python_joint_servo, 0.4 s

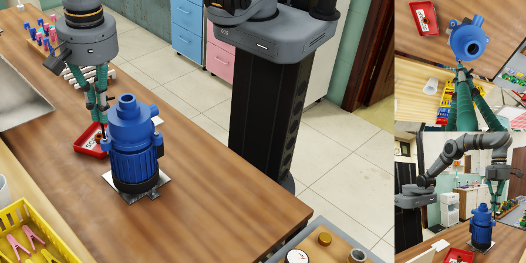R joints -8 2 44 51 -31 101 98, 679 69 226, 1 0 -100, -84 55 -1, 4. Torso joints 751. Base. Camera 1048 639 732, -58 -50 -64, -66 75 1
arm.servo_j([-0.136, 0.036, 0.777, 0.890, -0.543, 1.761, 1.703])
arm.gripper.move(0.004)
torso.move(0.751)
base.move(0.000, 0.000, 0.000)

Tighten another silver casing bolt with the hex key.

arm.servo_j([-0.037, -0.098, 0.781, 0.882, -0.543, 1.767, 0.818])
arm.gripper.move(0.000)
